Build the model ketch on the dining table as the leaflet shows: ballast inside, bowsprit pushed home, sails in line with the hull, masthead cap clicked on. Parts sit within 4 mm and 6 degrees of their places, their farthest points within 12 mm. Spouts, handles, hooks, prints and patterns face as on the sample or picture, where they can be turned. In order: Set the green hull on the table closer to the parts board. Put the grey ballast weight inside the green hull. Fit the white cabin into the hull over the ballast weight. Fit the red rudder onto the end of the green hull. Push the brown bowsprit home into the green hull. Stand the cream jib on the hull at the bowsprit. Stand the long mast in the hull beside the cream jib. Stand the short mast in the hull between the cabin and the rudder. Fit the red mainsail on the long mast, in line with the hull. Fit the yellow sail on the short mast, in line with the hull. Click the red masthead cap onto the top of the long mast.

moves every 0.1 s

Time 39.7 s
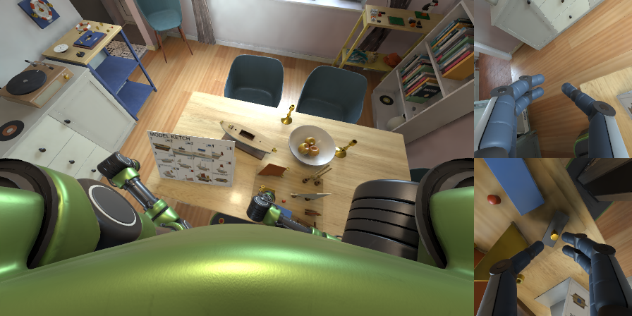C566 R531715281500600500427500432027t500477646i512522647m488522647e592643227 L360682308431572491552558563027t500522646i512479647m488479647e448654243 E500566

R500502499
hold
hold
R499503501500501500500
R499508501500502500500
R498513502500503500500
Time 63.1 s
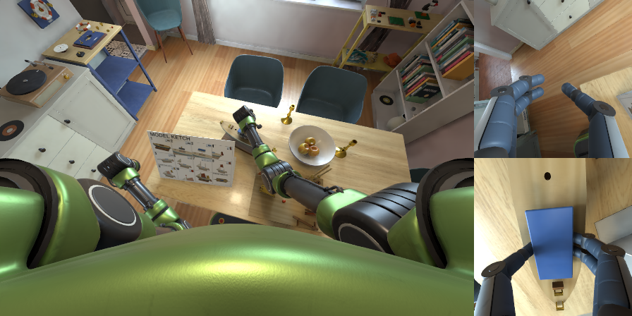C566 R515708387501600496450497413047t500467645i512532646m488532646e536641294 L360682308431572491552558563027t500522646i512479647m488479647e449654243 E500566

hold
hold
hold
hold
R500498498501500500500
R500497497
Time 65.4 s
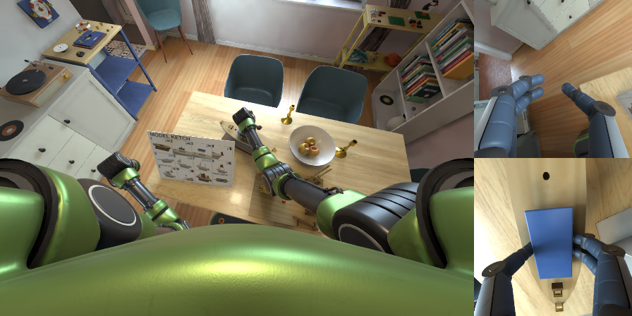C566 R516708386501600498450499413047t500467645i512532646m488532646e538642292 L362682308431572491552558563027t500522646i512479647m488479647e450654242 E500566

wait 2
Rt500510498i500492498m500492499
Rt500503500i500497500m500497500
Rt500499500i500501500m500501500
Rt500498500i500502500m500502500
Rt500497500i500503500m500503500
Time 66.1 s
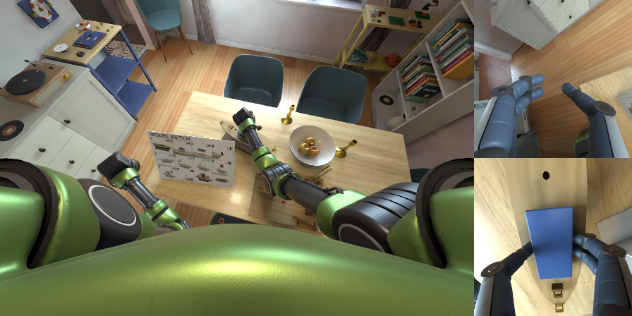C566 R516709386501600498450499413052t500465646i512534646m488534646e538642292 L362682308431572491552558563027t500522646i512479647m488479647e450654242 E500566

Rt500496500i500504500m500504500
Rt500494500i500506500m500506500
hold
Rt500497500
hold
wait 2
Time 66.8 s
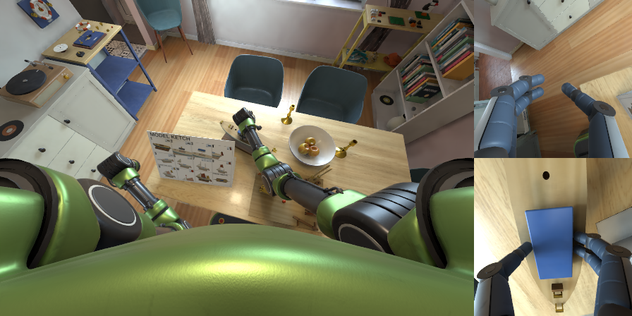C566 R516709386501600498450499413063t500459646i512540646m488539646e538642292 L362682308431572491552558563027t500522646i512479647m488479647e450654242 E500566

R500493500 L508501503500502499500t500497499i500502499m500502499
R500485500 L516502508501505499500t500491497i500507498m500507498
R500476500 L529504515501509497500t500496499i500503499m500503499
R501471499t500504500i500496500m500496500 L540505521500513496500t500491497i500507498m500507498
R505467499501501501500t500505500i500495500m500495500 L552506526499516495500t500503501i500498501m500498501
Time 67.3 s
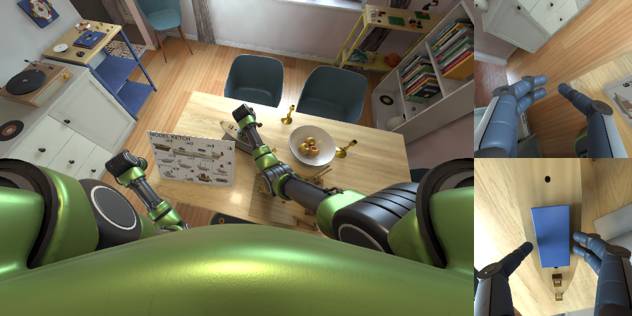C566 R516703386501600498450499413063t500459646i512539646m488539646e538642291 L370683312432573497558556559016t500516644i512483645m488483645e452654240 E500566

R510464498502503502500t500505500 L560506528498518494500i500499501m500499501
R523462497504508505500t500505500i500495500m500495500 L565505528497518493500t500505502
R537461495507512507500t500505500i500495500m500495500 L567504527497519493500
R549461492509515509500t500505500i500495500m500495500 L569503525497519493500
R556462489511517510500t500505500i500495500m500495500 L571502522497519493500
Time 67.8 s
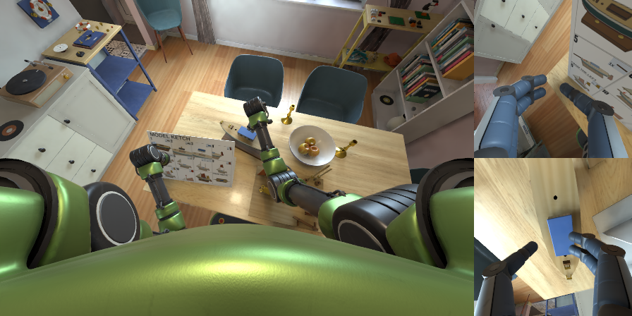C566 R528686385493599507439501421046t500468646i512531646m488531646e544645286 L398686325441580511577552537020t500519645i512482646m488482646e451653235 E500566

R560464486512517510500t500505500i500495500m500495500 L572502518498520493500
R561466484513517510500t500505500i500495500m500495500 L572502512499521493500
R561467482513517510500t500505500i500495500m500495500 L571503504502523492500
R561468480513517510500t500505500i500495500m500495500 L568504495504523491500
R560468479513517509500t500505500i500495500m500495500 L563504486507523490500
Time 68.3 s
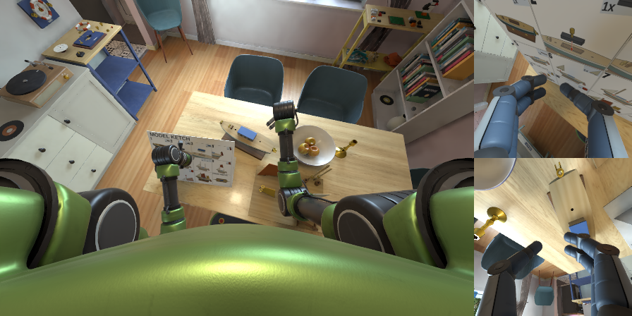C566 R553672379483594528421504439032t500475646i512525646m488524646e553651273 L427687329455585528589544512020t500519645i512482646m488482646e447652229 E500566

R560468477514517509500t500505500i500495500m500495500 L558503479508522488500
R558468476514517508500t500505500i500495500m500495500 L553502473509521487500
R557468474514517508500t500505500i500495500m500495500 L550501469510520486500
R556467473514517508500t500505500i500495500m500495500 L548500466510518486500
R554467472514517508500t500505500i500495500m500495500 L546498465509517486500
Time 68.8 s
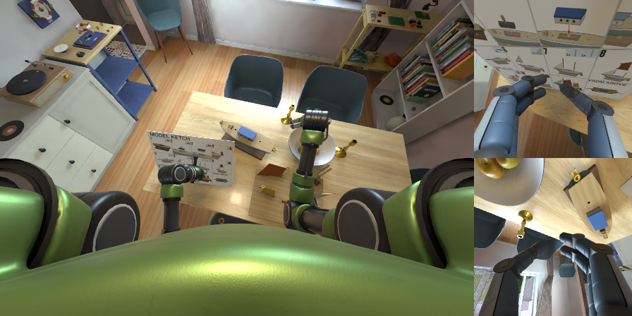C566 R575659371481584551408503460018t500482646i512518646m488518646e555654262 L447688319481585548596527490020t500519645i512482646m488482646e445646210 E500566

R550467471514516507500t500505500i500495500m500495500 L541497467507515487500
R545468471513515506500t500505500i500495500m500495500 L535496471506513489500
R536471472511513505500t500505500i500495500m500495500 L527496478504510492500
R528474476509511504500t500505500i500495500m500495500 L519496484502508495500
R519480480507508503500t500505500i500495500m500495500 L511498491
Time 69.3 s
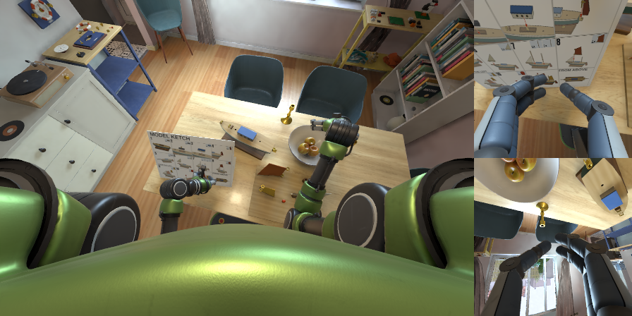C566 R591647360486573567402500479004t500489646i512511647m488511647e555654253 L460687309500583556596517476020t500519645i512482646m488482646e442639197 E500566

R512485486505505501500t500505500i500495500m500495500
R506491491503503500500t500505500i500495500m500495500 L502500498500501499500
Rt500502500i500498500m500498500
Rt500504498i500497499m500497499
Rt500509496i500494497m500494497
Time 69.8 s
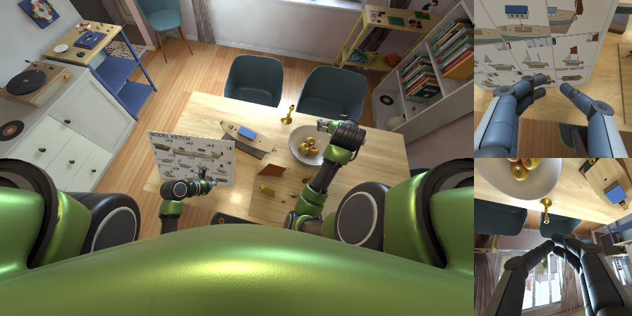C566 R593644357488571570402501482000t500495645i512506646m488506646e554654251 L461687308501583556595516475020t500519645i512482646m488482646e442638196 E500566

Rt500513494i500490496m500490496
Rt500509496i500493497m500493497
Rt500501500i500499500m500498500
R499500500m500499500
R498500500
hold
Rt500501499
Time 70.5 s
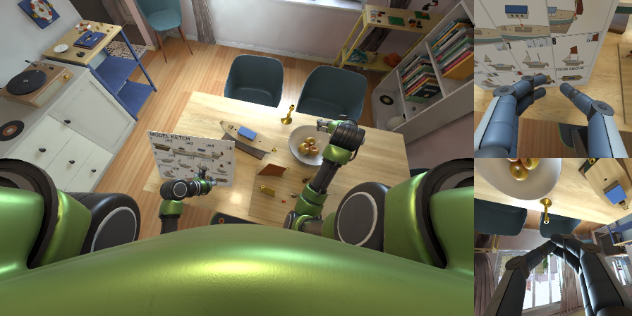C566 R593644358488571570402501482000t500496645i512505646m488505646e554654251 L461687308501583555595516475020t500519645i512482646m488482646e442638196 E500566

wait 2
Rt500502499i500498499m500498499
B500500499
B500500492
B500500482
B500500470
B500500460
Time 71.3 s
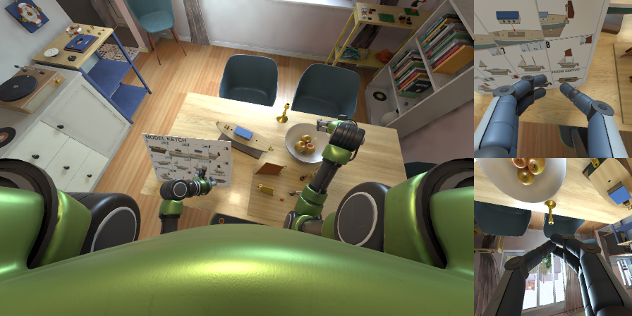C566 R595644356489571570401501484000t500496645i512505646m488505646e555654250 L462687309502583555595515473020t500519645i512482646m488482646e442638197 E500566

B500500450
B500500441
B499501434
B499501429
B500500425
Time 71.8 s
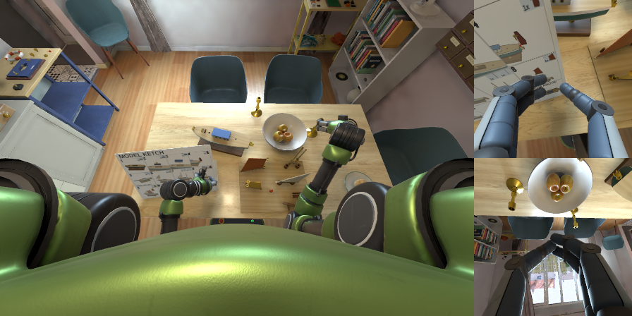C566 R600642357490571570401501485000t500496645i512505646m488505646e559653251 L467685312503583555595516472020t500519645i512482646m488482646e445637199 E500566

B500500423
B500500423
B500501424
B500500427
B499500432
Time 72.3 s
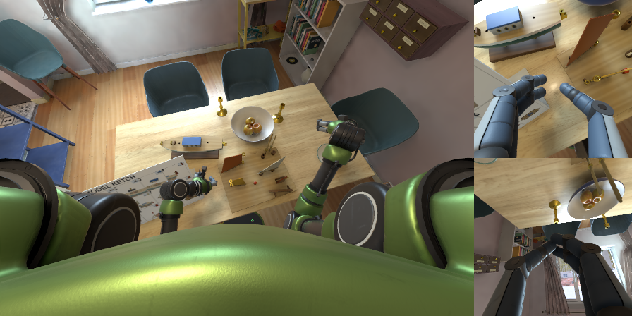C566 R598645355490571570401501485000t500496645i512505646m488505646e557655249 L466688309503583555595516472020t500519645i512482646m488482646e443639197 E500566

B499500439
B499501447
B500500456
B500500466
B500500477
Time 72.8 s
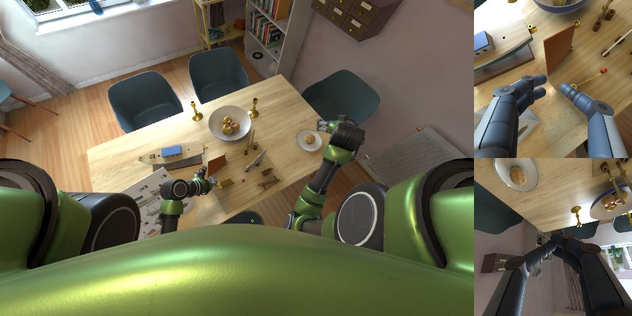C566 R597644356488571570402501482000t500496645i512505646m488505646e558655250 L465687307501583555595516474020t500519645i512482646m488482646e446639195 E500566

B500500488
hold
hold
L501500500
L505503503500502499500
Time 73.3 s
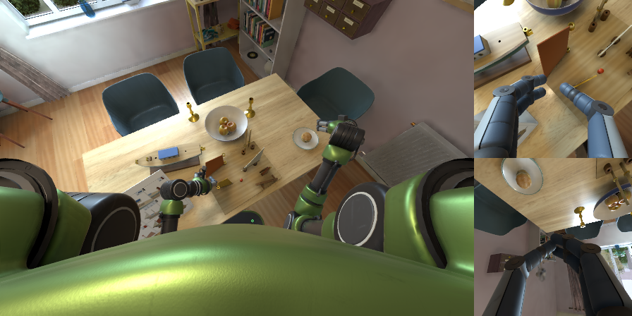C566 R596645357487571570402501481000t500496645i512505646m488505646e558655250 L465687307501583555596515475020t500519645i512482646m488482646e446639194 E500566

L513507508500505499500
L525511513500509497500
L538513517500513496500
L550514519500517494500
L560513520500519494500
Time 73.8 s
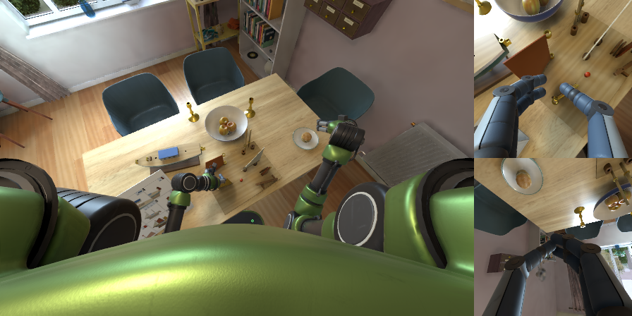C566 R596645357487571570402501481000t500496645i512505646m488505646e558655250 L478692313513583554591511461020t500519645i512482646m488482646e440644203 E500566

L566512518499520494500
L569511515499519494500
L570511512499519494500
L571511509499519495500
L571512508499519495500
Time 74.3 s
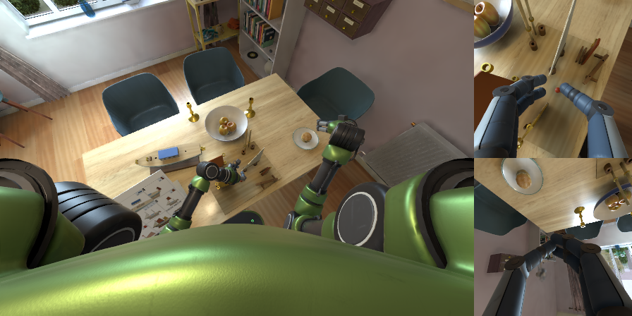C566 R596645357487571570402501481000t500496645i512505646m488505646e558655250 L507697319533582547578504438020t500519645i512482646m488482646e436652224 E500566

L570513507499518496500
L567515506499517496500
L563516506499515497500
L554517506499512497500
L544517506500509498500
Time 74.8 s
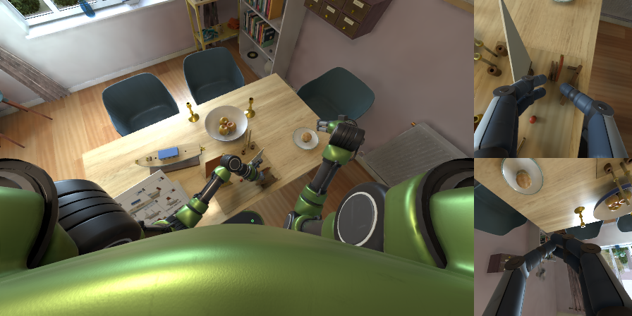C566 R589643358487571570402501482000t500496645i512505646m488505646e551653250 L526702323546581538563501422020t500519645i512482646m488482646e437653245 E500566

L531516505500506498500
L519513504500504499500
L509508503
hold
hold
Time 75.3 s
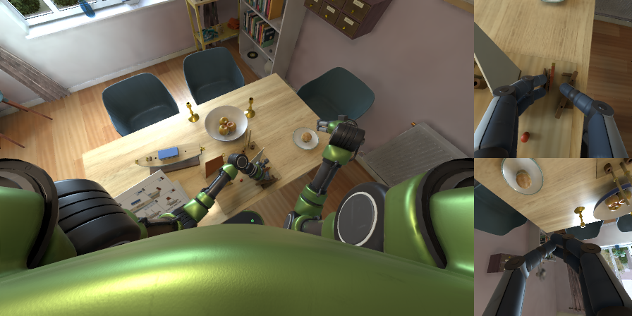C566 R589643358487571570402501482000t500496645i512505646m488505646e551653250 L533707325548580535559500420020t500519645i512482646m488482646e442653251 E500566

L500500499
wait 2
L501501501500502500500
L502504504500503500500
L505508507500504500500
L507512508500504500500
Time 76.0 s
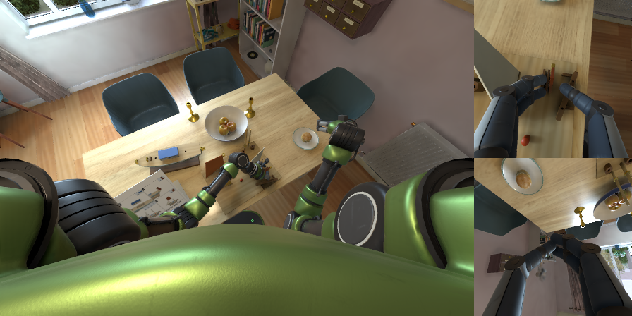C566 R589643358487571570402501482000t500496645i512505646m488505646e551653250 L534708326549580534557500418020t500519645i512482646m488482646e444653253 E500566

L509515508500503500500
L510516507
L508514505
L506510503
L503506501
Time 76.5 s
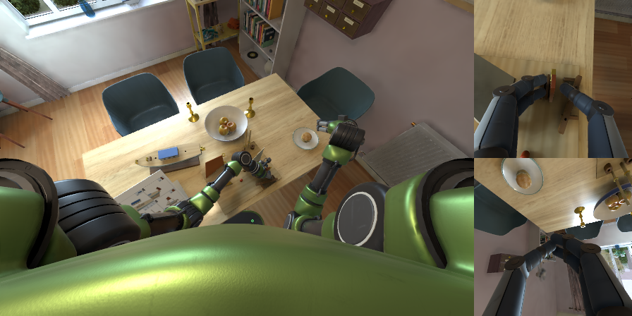C566 R589643358487571570402501482000t500496645i512505646m488505646e551653250 L537714329550580533555500417020t500519645i512482646m488482646e448652258 E500566

hold
hold
Lt500496500i500504500m500504500
hold
Lt500496500i500505500m500505500
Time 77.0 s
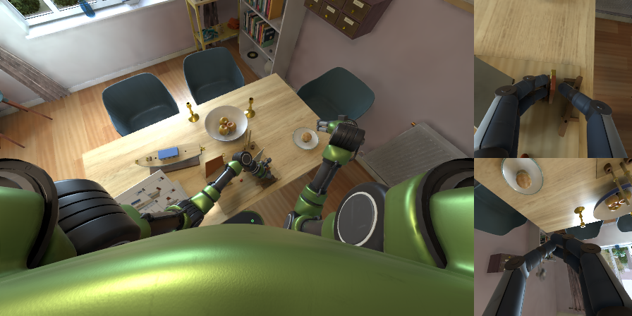C566 R589643358487571570402501482000t500496645i512505646m488505646e551653250 L538715329550580533555500417014t500516645i512485646m488485646e448652259 E500566

Lt500496500i500505500m500505500
Lt500496500i500505500m500505500
Lt500496500i500505500m500505500
Lt500496500i500505500m500505500
Lt500496500i500505500m500505500
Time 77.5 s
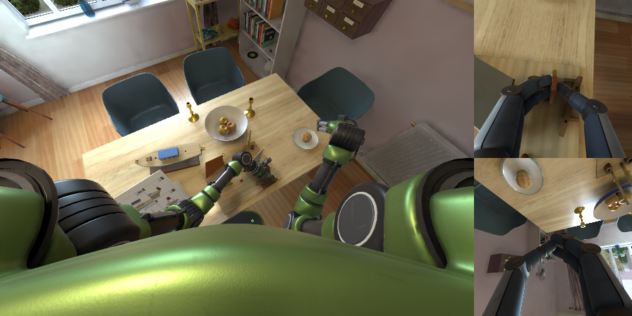C566 R589643358487571570402501482000t500496645i512505646m488505646e551653250 L538715329550580533555500417004t500512646i512491647m488491647e448652259 E500566

Lt500499500i500501500m500501500
Lt500491496i500507497m500507497
Lt500481490i500514493m500514493
Lt500475485i500519489m500520489
Li500519490
Lt500477487i500520490m500520490
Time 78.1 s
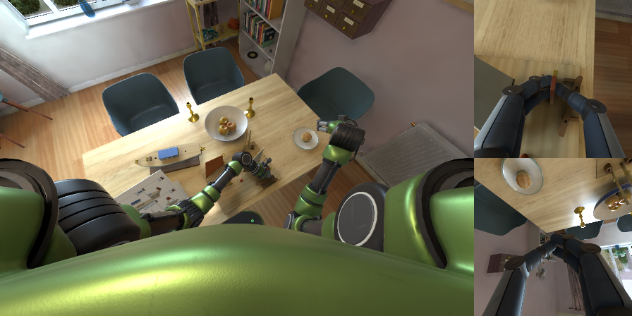C566 R589643358487571570402501482000t500496645i512505646m488505646e551653250 L538715329550580533555500417000t500509644i512492646m488492646e448652259 E500566

hold
hold
L499492500
L499485500
L499478499
L499474498501501500500
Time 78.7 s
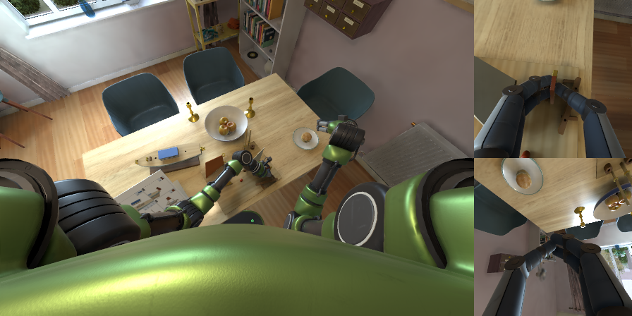C566 R589643358487571570402501482000t500496645i512505646m488505646e551653250 L538711329550580533555500417000t500509644i512492646m488492646e448652258 E500566

L495471496505505502500
L491469493509510503500
L486472490514516505500
L482475489518520507500
L479480489520523508500
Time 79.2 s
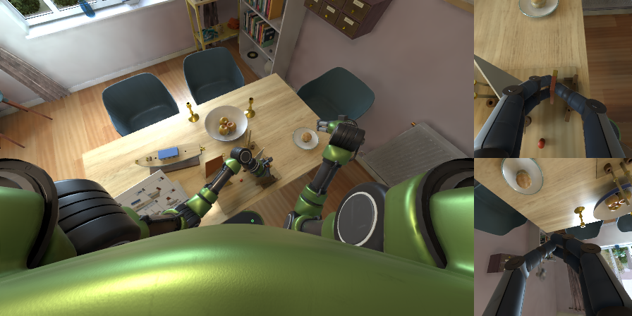C566 R589643358487571570402501482000t500496645i512505646m488505646e551653250 L534700327551578536542514410000t500509644i512492646m488492646e445653254 E500566

L477483489520524509500
L476486490520525508500
L474487490520525508500
L474488491519526508500
L473489493518526508500
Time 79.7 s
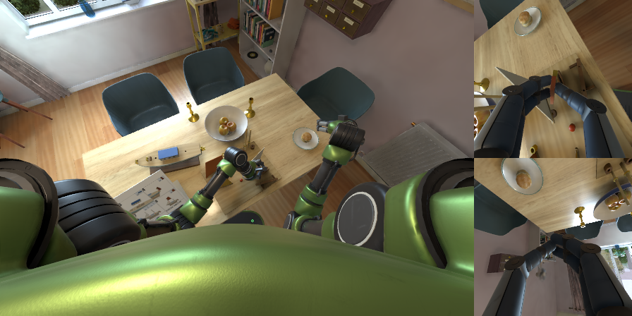C566 R589643358487571570402501482000t500496645i512505646m488505646e551653250 L525694323556573539506543410000t500509644i512492646m488492646e440653249 E500566

L472490495518526508500
L472491497518527508500
L472492501517527508500t500478488m500520489
L472493504517528508500
L472494507516528509500
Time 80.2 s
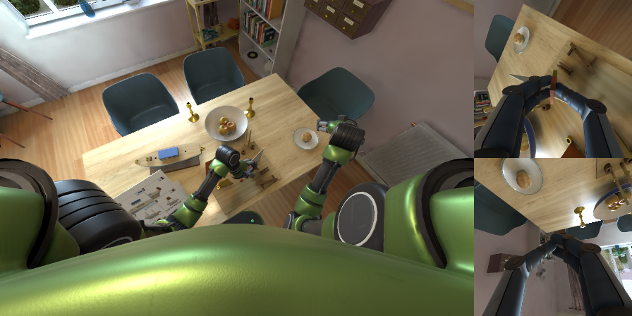C566 R589643358487571570402501482000t500496645i512505646m488505646e551653250 L514690323562570534469562429000t500509644i512492646m488492646e438653245 E500566

L472495510516528509500
L472495514515528509500
L472496516514528510500
L472496519513528511500
L472497520512528512500
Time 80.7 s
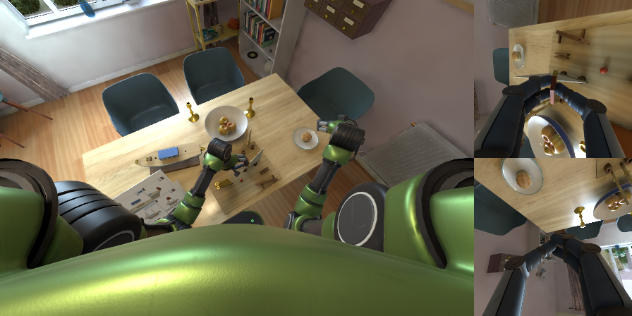C566 R589643358487571570402501482000t500496645i512505646m488505646e551653250 L502688328564573524437568462000t500509644i512492646m488492646e439653247 E500566

L473496522510529513500
L473495523509529513500
L473493524508529514500
L472493524507529515500
L473492525505529515500
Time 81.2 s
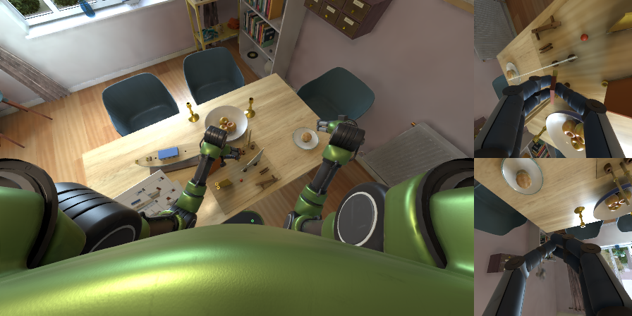C566 R589643358487571570402501482000t500496645i512505646m488505646e551653250 L491687338557582508418557500000t500509644i512492646m488492646e443653256 E500566

L472492525503529516500
L472493525501529517500
L472494524500528518500
L473496523499528518500
L473498522498528518500
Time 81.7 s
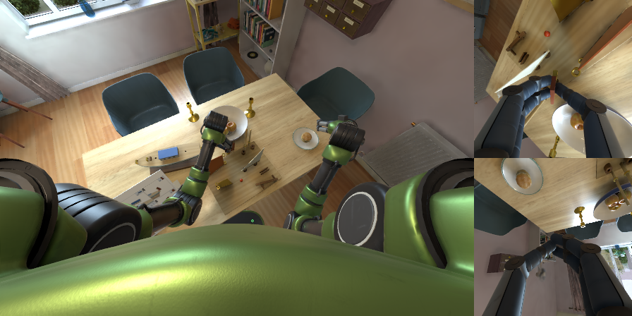C566 R589643357487571570402501482000t500496645i512505646m488505646e551653250 L480685348536593490414537536000t500509644i512492646m488492646e447651269 E500566

L474501521496527519500t500479489i500521489m500521489
L475503520495527519500
L476506519494526519500
L476508518494526520500
L477510517494525520500
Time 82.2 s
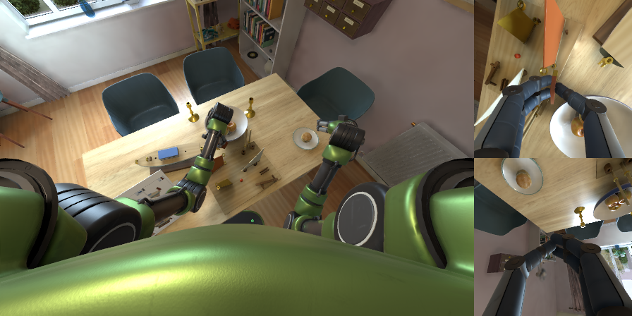C566 R593645354488571570402501482000t500496645i512505646m488505646e554655247 L473688354503597475427519565000t500509644i512492646m488492646e455649277 E500566

L477512516493525520500
L478514516493525520500
L479516515493525521500
L480517515494524520500
L480519513494523519500
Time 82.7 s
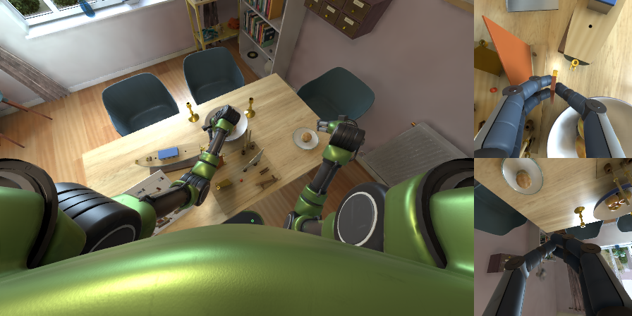C566 R593645354488571570402501482000t500496645i512505646m488505646e554655247 L463694360466589471450509586000t500509644i512492646m488492646e458646281 E500566

L480521510495520516500
L481522507496517513500
L484520503497511509500
L487516501498507505500
L491510500
